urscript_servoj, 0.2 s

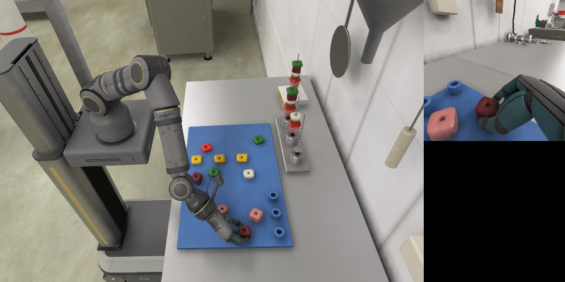R joints 21 53 -33 100 141 34 -71, 491 -376 29, 66 16 -73, 23 -97 -1, 17, tips 13 18 105, 13 57 105, 6 37 62. Torso joints 577. Base. Camera 463 -767 794, -6 70 -71, 100 1 -7
servoj([0.3668, 0.9288, -0.5698, 1.7535, 2.4671, 0.5923, -1.2479])
rq_move(201)
set_thumb([0.013, 0.018, 0.105])
set_index([0.013, 0.057, 0.105])
set_middle([0.006, 0.037, 0.062])
set_torso([0.577])
set_base([0.000, 0.000, 0.0000])

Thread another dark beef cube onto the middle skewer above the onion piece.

servoj([0.3637, 0.9002, -0.5705, 1.7615, 2.4425, 0.5765, -1.2338])
rq_move(251)
set_thumb([0.014, 0.026, 0.103])
set_index([0.014, 0.049, 0.103])
set_middle([0.006, 0.037, 0.059])
set_base([0.000, 0.000, -0.0001])
